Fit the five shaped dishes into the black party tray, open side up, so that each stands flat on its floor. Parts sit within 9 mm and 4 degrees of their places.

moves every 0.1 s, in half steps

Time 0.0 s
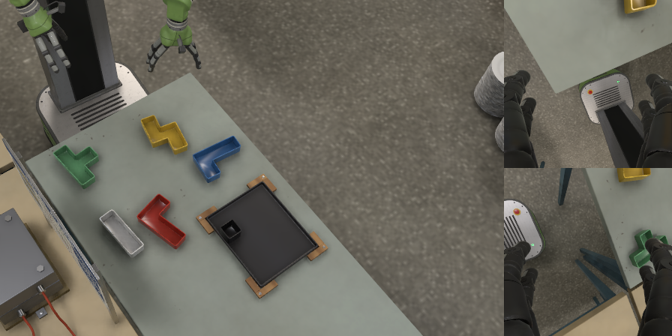C560 R386861551538591481525470408126t518426647i518574647m482574647r482426647e336852617 L467880562492599486404488476126t518574647i518426647m482426647r482574647e436836636

R500498502 L500498502t500499500i500501500m500501500r500499500
L497494497498496498500t500494500i500506500m500506500r500494500
L492488492497490497500t500488500i500512500m500512500r500488500
R498500502 L487480485495484495500t500489500i500512500m500512500r500488500
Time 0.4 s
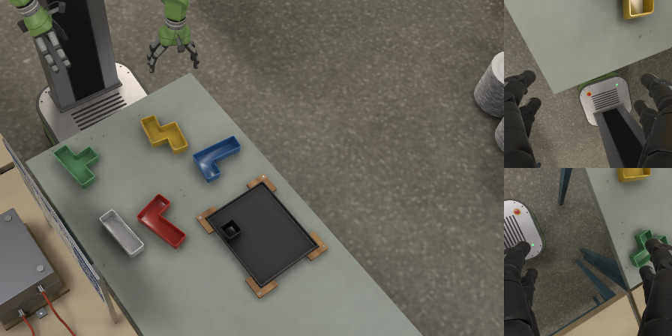C560 R386861551538591481526470408126t518426647i518574647m482574647r482426647e336852617 L466878560494599484405489471115t518565647i518435647m482435647r482565647e436836637

L484472478493476494500t500491500i500511500m500511500r500489500
L480470471491470494500t500494500i500511500m500511500r500489500
L477474466491468496500t500495500i500511500m500511500r500489500
L477480466490466498500t500495500i500511500m500511500r500489500
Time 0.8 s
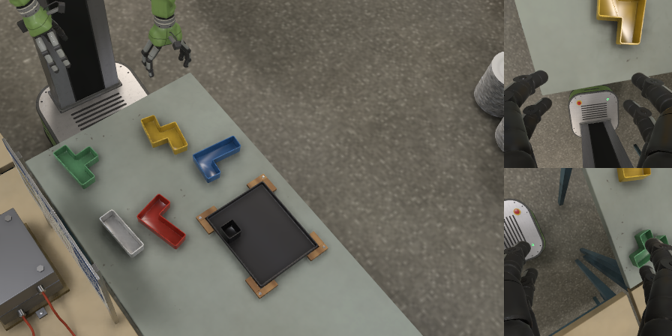C560 R386861551538591481525470408126t518426647i518574647m482574647r482426647e336852617 L462873553502597477413491451093t518557647i518448647m482448647r482552647e434836635

L477488466490466500500t500493500i500511500m500511500r500489500
L477492464489466502500t500492500i500511500m500511500r500489500
L477494464489466504500t500492500i500511500m500511500r500489500
L477494464490466506500t500491500i500512500m500512500r500488500
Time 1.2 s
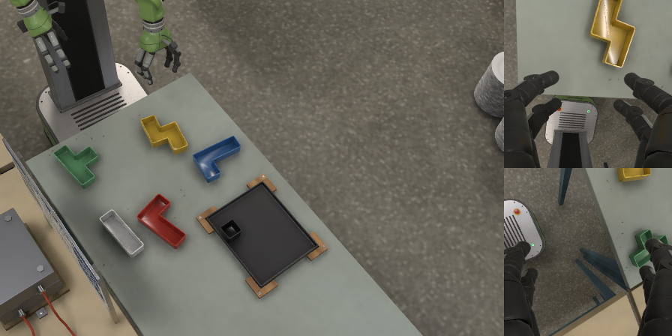C560 R386861551538591481525470408126t518426647i518574647m482574647r482426647e336852617 L458871545507596472429485431071t518548647i518460647m482460647r482540647e433838632

L477496464492468508500t500491500i500512500m500512500r500488500
L479498465493468511500t500491500i500512500m500512500r500488500
L479498465493468511500t500490500i500512500m500512500r500487500
L477498464493468511500t500488500i500513500m500513500r500487500
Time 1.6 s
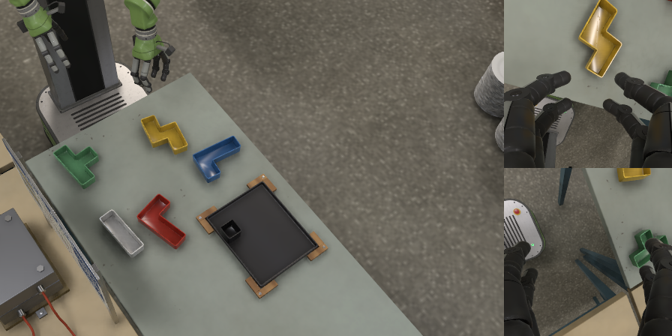C560 R386861551538591481525470408126t518426647i518574647m482574647r482426647e336852617 L453871537507595470447478418049t518538647i518472647m482472647r482527647e432839627

L477498466495468513500t500488500i500512500m500512500r500489500
L479500466495468513500t500487500i500506500m500506500r500494500
L479500465495468513500t500487500i500504500m500504500r500496500
L477500464497466514500t500496499i500507498m500507498r500493498
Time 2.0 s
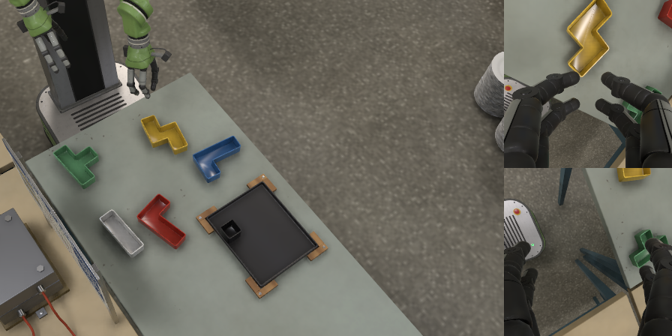C560 R386861551538591481525470408126t518426647i518574647m482574647r482426647e336852617 L448871528506595468475471408021t518520647i518483647m482483647r482517647e432838620

L479502465497466512500t500488495i500520492m500520492r500480492
L479502465498468510500t500498499i500502499m500502499r500498499
L477502464498468510500t500491498i500508497m500508497r500492497
L477500464496468509500t500503502i500489504m500491503r500509503
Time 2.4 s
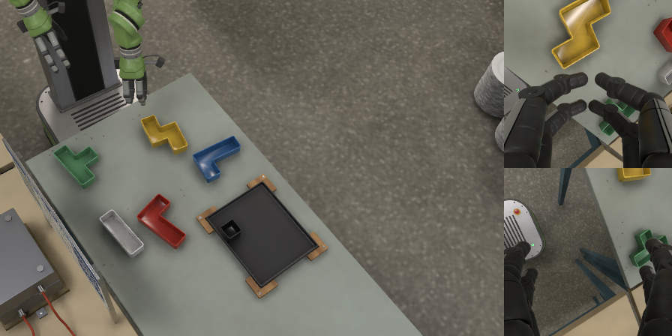C560 R386861551538591481525470408126t518426647i518574647m482574647r482426647e336852617 L443872519506595469501469405005t518514645i518493644m482492644r482508644e431836613

L477498464494468509500t500501502
L480498469495470505500
L483498474495474503500
L488498481495480503500
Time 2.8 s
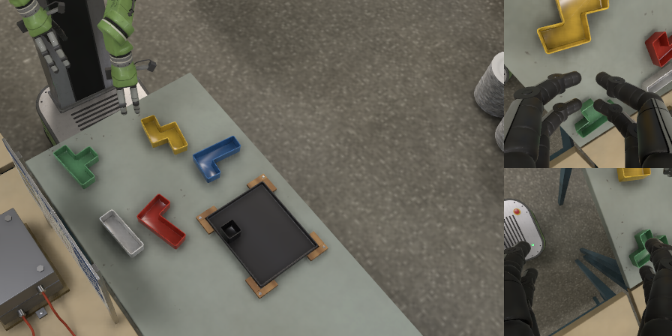C560 R386861551538591481525470408126t518426647i518574647m482574647r482426647e336852617 L439872512509594468522466409016t518516647i518484647m482485646r482515646e429834607

L491500488498486502500
L495498493498492502500
L498498500
hold
L501498504500500500500
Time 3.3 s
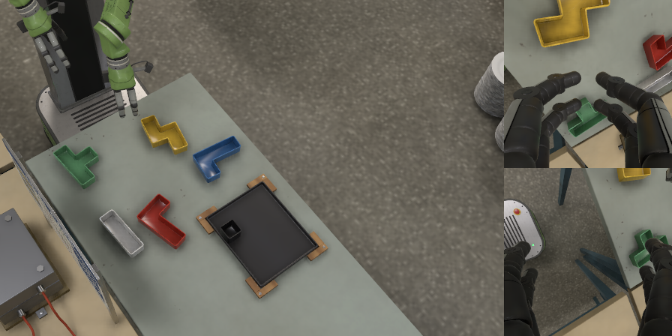C560 R386861551538591481525470408126t518426647i518574647m482574647r482426647e336852617 L438872511510594467528466410016t518516647i518484647m482485646r482515646e428834606

hold
hold
Re503506497
hold
L500498502
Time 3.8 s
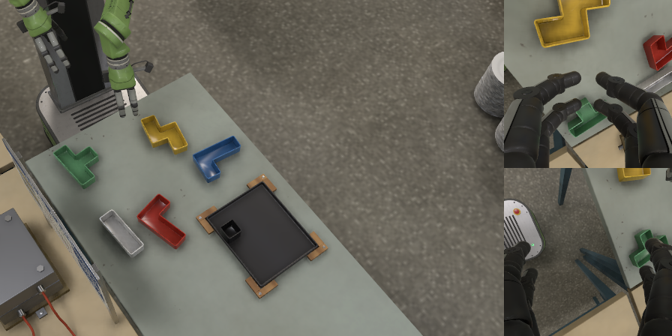C560 R386861551538591481526470408126t518426647i518574647m482574647r482426647e336853617 L438872511510594467528466410016t518516647i518484647m482485646r482515646e428834606

hold
hold
hold
B500501499
B500504496
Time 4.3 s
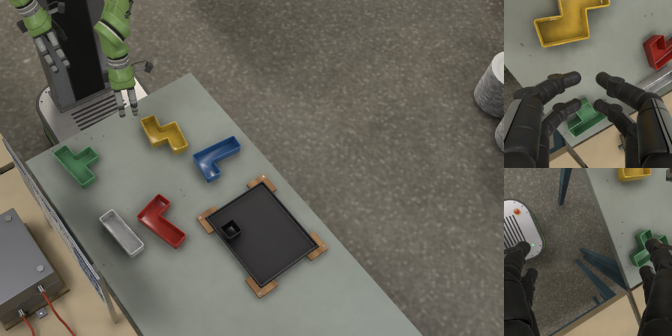C560 R386861551538591481525470408126t518426647i518574647m482574647r482426647e336853617 L438872511510594467527466410016t518516647i518484647m482485646r482515646e428834605

B501509493
B502514489
B502518485
B502522481
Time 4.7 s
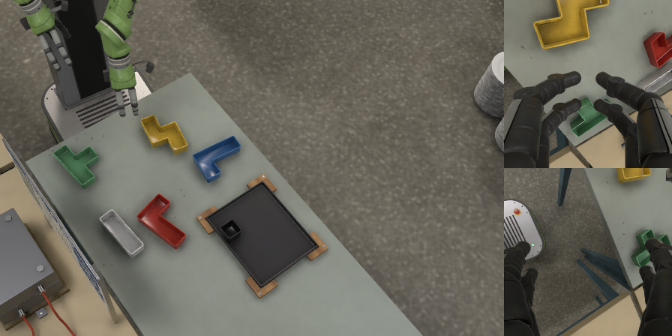C560 R388861553537591480522470407126t518426647i518574647m482574647r482426647e340853620 L439872511509594467524466409016t518516647i518484647m482485646r482515646e432834606

B503527478
B503531475
B504535472
B505538468
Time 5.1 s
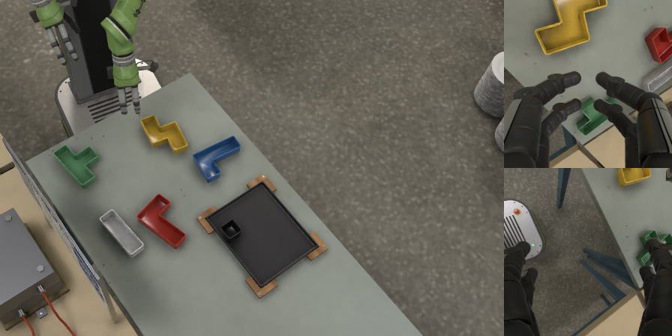C560 R392861558536591477515470406126t518426647i518574647m482574647r482426647e350853629 L440872513506594466518466408016t518516647i518484647m482485646r482515646e440834608

B505542465
B505546462
B506549459
B507552457
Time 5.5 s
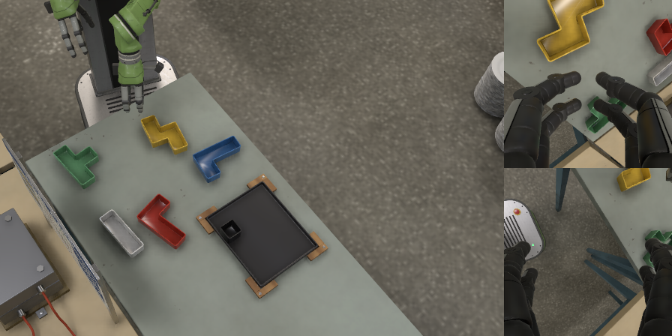C560 R401861566533591473503470405126t518426647i518574647m482574647r482426647e366853641 L443872515502594466505466406016t518516647i518484647m482485646r482515646e454834609

B508556454
B508558452
B508560450
B508562448
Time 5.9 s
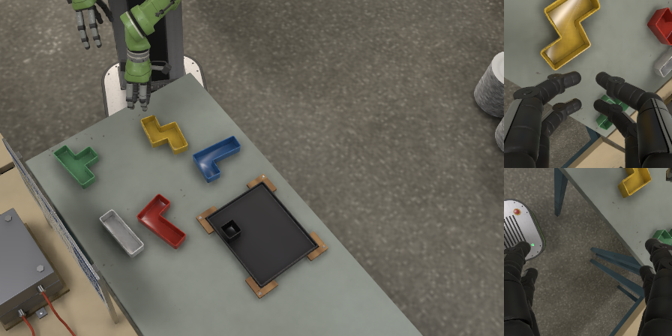C560 R411861573529591469490470405126t518426647i518574647m482574647r482426647e389853652 L446872517497594466493466406016t518516647i518484647m482485646r482515646e471834609

B509564446
B509566445
B509568444
B510569443
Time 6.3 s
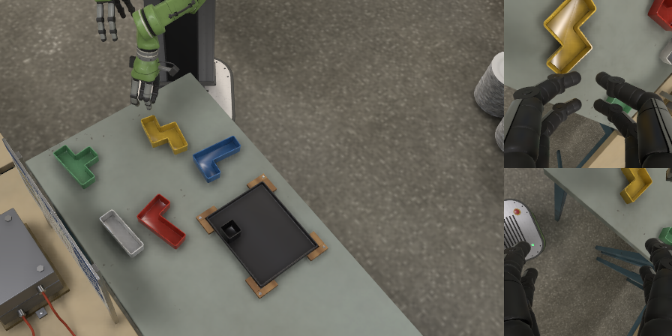C560 R427861581522591464472470409126t518426647i518574647m482574647r482426647e417853662 L450872519491594467475466409016t518516647i518484647m482485646r482515646e490834605

B510570442
B510570441
B510571441
B510571441
